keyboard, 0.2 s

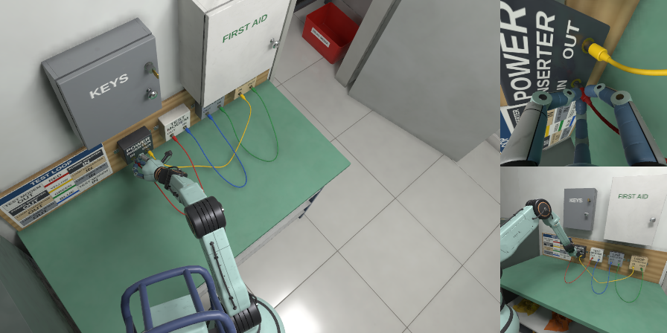R -249 1539 761, -65 56 52, 22 79 -58, 9, tips 0 -12 144, 13 3 146, -13 2 145. Base. Camera 1677, 12 89 45, 99 -13 0

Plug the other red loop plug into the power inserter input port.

> a2 w1 x9 thumb 0 1 0 index -2 -1 -2 middle 1 -1 0
